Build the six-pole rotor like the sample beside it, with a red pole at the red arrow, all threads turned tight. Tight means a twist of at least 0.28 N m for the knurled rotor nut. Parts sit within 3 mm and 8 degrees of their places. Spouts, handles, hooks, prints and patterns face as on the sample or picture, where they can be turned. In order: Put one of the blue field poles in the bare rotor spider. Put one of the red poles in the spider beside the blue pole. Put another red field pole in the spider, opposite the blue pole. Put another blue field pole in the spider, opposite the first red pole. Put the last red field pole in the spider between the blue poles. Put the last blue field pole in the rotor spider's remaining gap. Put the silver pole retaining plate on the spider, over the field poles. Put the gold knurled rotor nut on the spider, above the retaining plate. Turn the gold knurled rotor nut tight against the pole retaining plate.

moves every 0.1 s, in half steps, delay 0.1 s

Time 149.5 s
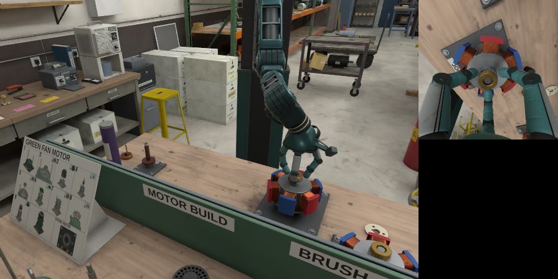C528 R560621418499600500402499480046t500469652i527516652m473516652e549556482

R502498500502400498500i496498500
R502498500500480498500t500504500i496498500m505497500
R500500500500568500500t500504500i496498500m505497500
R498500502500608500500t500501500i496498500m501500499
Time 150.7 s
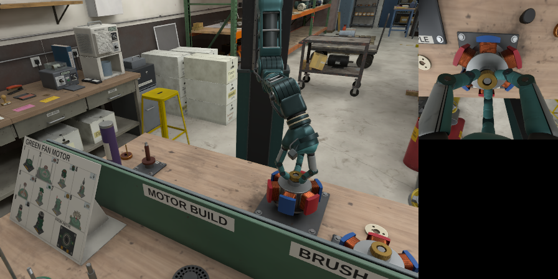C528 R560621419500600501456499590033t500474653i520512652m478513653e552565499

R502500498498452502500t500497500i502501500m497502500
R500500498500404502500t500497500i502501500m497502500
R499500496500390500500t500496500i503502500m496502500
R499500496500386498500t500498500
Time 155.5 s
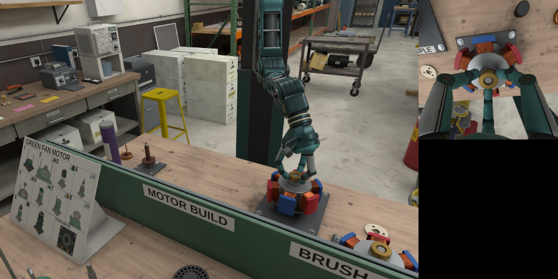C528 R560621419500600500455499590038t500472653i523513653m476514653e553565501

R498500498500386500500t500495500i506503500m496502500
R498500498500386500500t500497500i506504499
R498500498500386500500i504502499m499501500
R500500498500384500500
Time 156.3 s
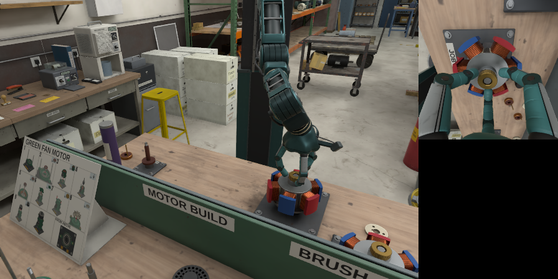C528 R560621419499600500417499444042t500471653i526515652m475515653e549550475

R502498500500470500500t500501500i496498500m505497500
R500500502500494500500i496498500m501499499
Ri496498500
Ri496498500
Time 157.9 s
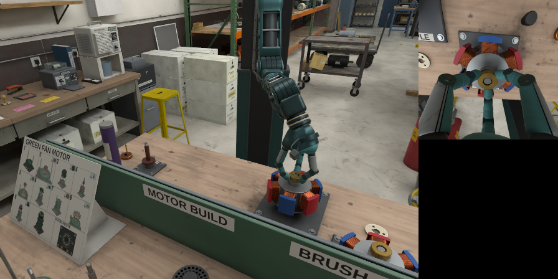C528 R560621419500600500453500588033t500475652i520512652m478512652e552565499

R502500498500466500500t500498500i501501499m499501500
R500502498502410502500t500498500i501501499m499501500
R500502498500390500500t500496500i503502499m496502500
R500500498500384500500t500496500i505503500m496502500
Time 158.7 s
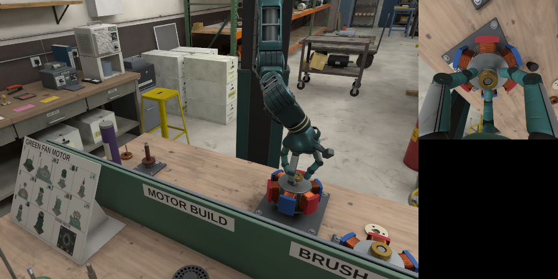C528 R560621419499600500400499492046t500469652i527516652m473516653e549557485

R500500498502386500500t500505500
R500498500502430498500t500505500i496498500
R500498500500520498500i495497500m505497500
R498500500500588500500t500499500i495497500m501500500
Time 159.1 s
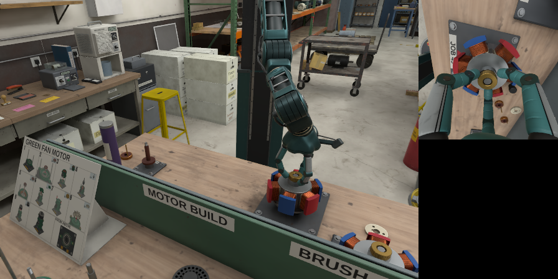C528 R560621418500600500422500437038t500473653i524514653m476514653e550546471

R500500502500612500500
R500500502498616500500i495497500
R502500500498616500500t500504499i496497498m505497498
R502502500500616500500t500513495i485491492m516491492
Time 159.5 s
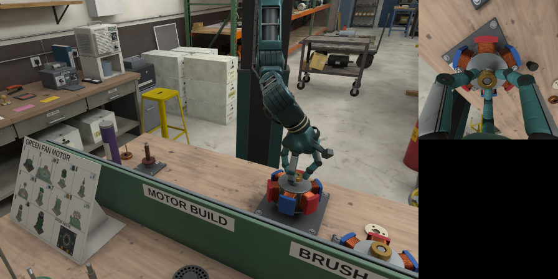C528 R560621418499600500401499515036t500472653i520512653m477514653e549557484

R502502502498614500500t500521491i475486484m527485485
R504500503498612500500t500518492i477487486m525486486
R504498501498610500500t500509496i488493493m514492493
R504498499498588502500t500498500i502501499m500500499
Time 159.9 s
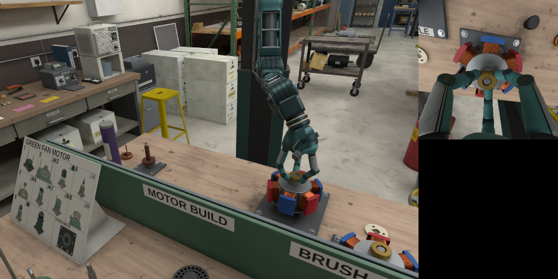C528 R560622419500600501446499584032t500475652i519511652m478513652e552564498

R505498497498536502500t500494501i508505501m494503501
R502500500500488500500t500493501i509505501m494504501
Ri507504501m494503501
Rt500498500i503502500m498501500
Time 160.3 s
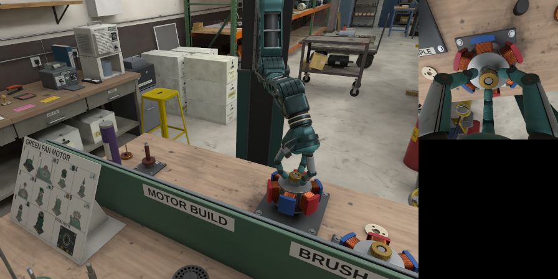C528 R560622419501600501463499593046t500469653i527515653m473515653e553565501

Ri500500499
Ri499499500
R500500500
Rt500504499i495497499m506497498
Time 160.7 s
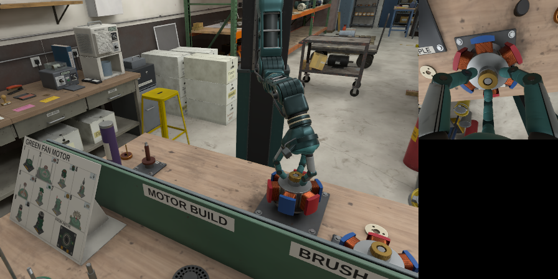C528 R560622419500600501463499593048t500468652i528516652m472516653e553565501

R500500500500494500500t500501500i499499500m501500500
R498498500500460500500
R498496500498424500500t500501501i498499501m501500501
R498498500498406500500t500504500i496498500m504498500
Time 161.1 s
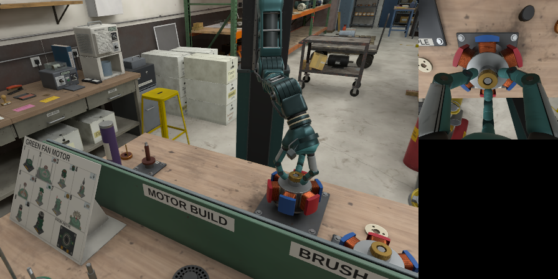C528 R560621419500600501444499583044t500469652i526515653m474515652e552565500

R500500498500410500500t500505500i495497500
R500498498500444500500t500505500i495497500m504497500
Rt500499500i495497500m504498500
Rt500501499i498499499m501499499
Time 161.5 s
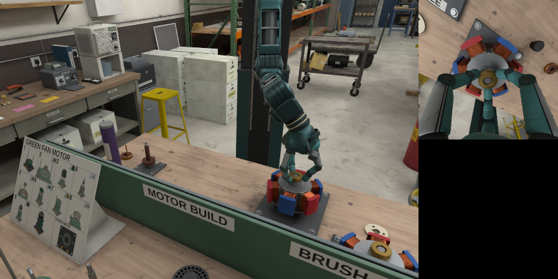C528 R560621419500600500411500545035t500474653i522513653m477513653e550562493

Rt500514494i484491491m516491492
R500500500t500526488i470483480m529483481
Rt500526487i468482478m530483480
Rt500527486i467481477m531482479
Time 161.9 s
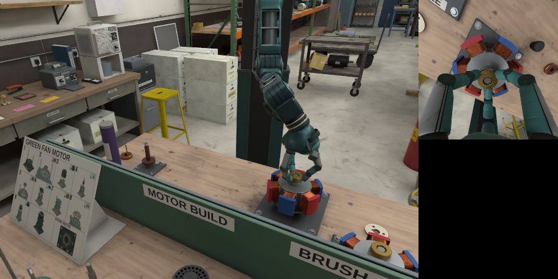C528 R560621419500600500411500545031t500475652i520512652m479512651e550562492

R500498500500510500500t500527486m532482479
R500498500500518500500i466481476m533481478
R500498500500522500500t500529484i465480473m535480475
R500498500500524500500t500531482i463479471m536479473
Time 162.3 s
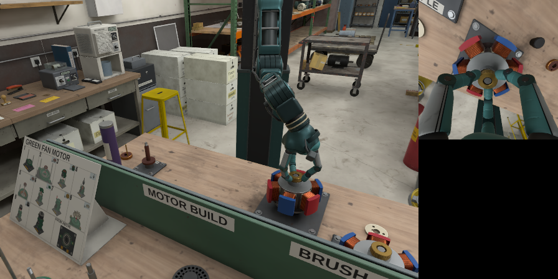C528 R560621419500600500415500552031t500476652i520511652m480512651e550562493

R500498500498524500500t500532482i462478470m537479472
R500498500498524500500
R500498500500526500500m537479472
R500498500500524500500
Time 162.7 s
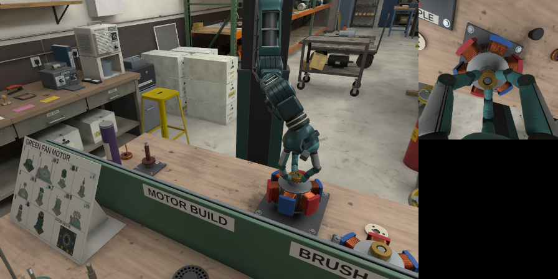C528 R560621419500600500425500566031t500476652i520511652m480512651e551563496

R500498500500518500500
R500498500500514500500
R500498500500512500500
R500498500500512500500
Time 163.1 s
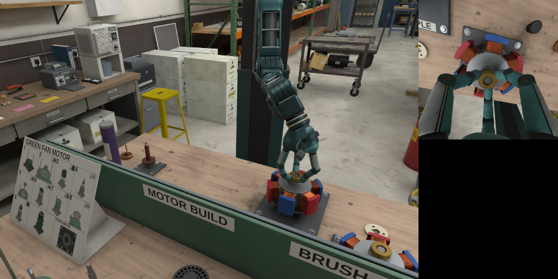C528 R560621419500600500433500574031t500476651i520511652m480512651e551564498

R500498500500510500500
R500498500500512500500
R500498500500518500500
R500498500500522500500
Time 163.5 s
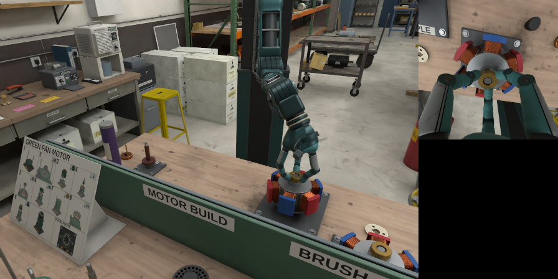C528 R560621419500600500437500578031t500476652i520511652m480512651e552564498

R500498500500520500500
R500498500500516500500
R500498500500512500500
R500498500500512500500
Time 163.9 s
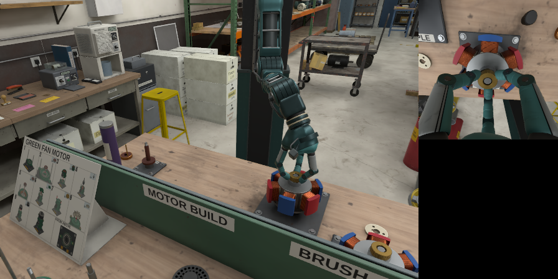C528 R560621419500600500446500584031t500476652i520511652m479512651e552565500

R500498500500512500500
R500498500500512500500
R500498500500518500500i462479470m537480472
R500498500500524500500i462479470m538480472
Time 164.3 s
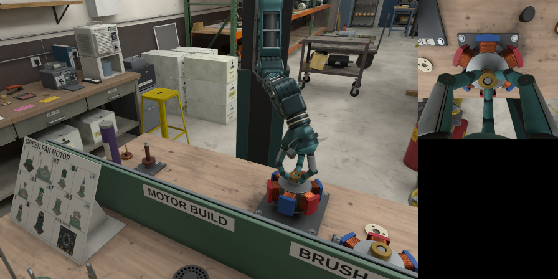C528 R560621419500600500452500588031t500476652i520511652m479512651e552565500

R500498500500526500500i462479471m538480472
R500498498500524500500t500532481i462479471m538480472
R500498498500516500500i462479471m538480472
Ri462479471m538480472
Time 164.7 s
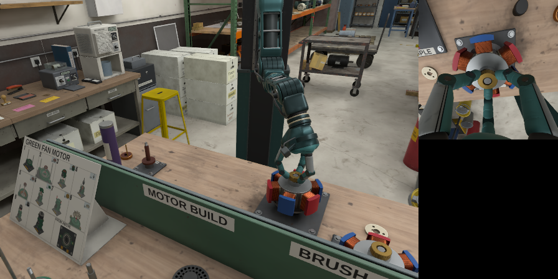C528 R560621419500600500466500594031t500476652i519511652m479512651e553566501

Ri462480471m538480472
Ri462480471m538480472
R500498500500504502500i462479471m538480472
Ri462479471m538480472
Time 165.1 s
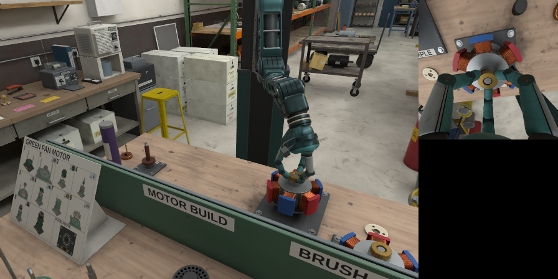C528 R560621419500600500467500594031t500476651i520511652m479512651e553566502

Ri462479471m538480472
Ri462480471m538480472
Ri462480471m538480472
Ri462480471m538480472
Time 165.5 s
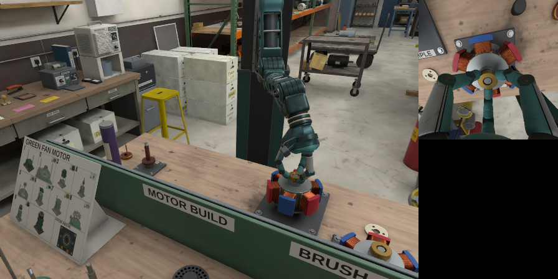C528 R560621419500600500467500595031t500476651i520511652m480512651e553566502

Ri462480471m538480472
Ri462480471m538480472
Ri462480471m538481472
R500496500i462480471m538481472
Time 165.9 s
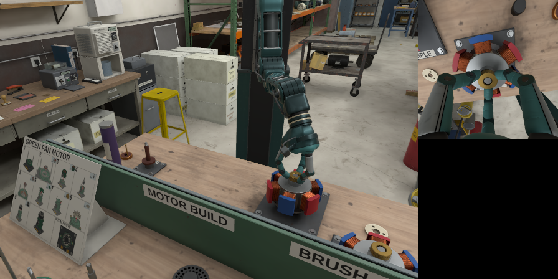C528 R560621419500600500468500595031t500476651i520511652m480512651e553566502

Ri462480471m538481472
Ri462480471m538481472
Ri462480471m538481472
Ri462480471m538481472
Ri462480471m538481472
Ri462480471m538481472
Rt500520490i474487485m525487486
Rt500504499i495497499m505498499
Rt500499500i501500500m499500500
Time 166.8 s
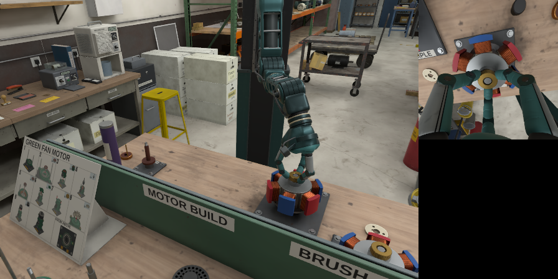C528 R560621419500600500468500595031t500475651i520512652m479512651e553566502

Rt500499500
Rt500499499i501501499m499501499
Rt500498499i501501499m499501499
Rt500497499i502501499m498501499
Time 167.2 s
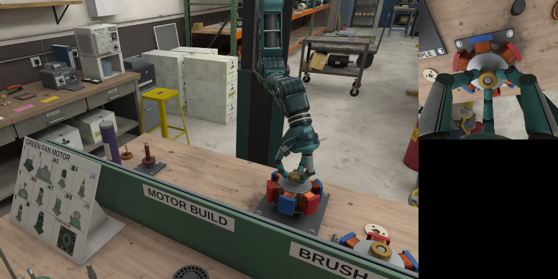C528 R560621419500600500468500595037t500473652i522513652m477513652e553566502

Rt500498500m498501500
R500500502500484500500t500500501i502501500
R500502502502444500500t500500501i503502501
R498502502502410500500t500501501i498499501m502499501
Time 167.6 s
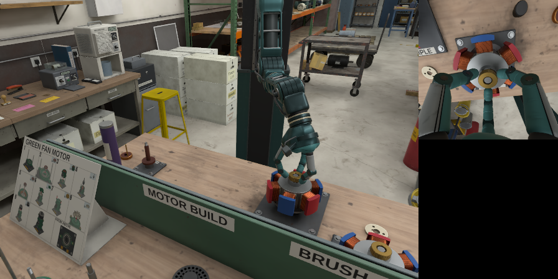C528 R560621419500600500459500591041t500471652i524514652m475514651e553566502

R498500500500398498500t500504501
R500498498500412498500t500504500i496498500m503498500
R500500498500452500500t500500499i495497500m504498500
R500500500t500499500m504498500
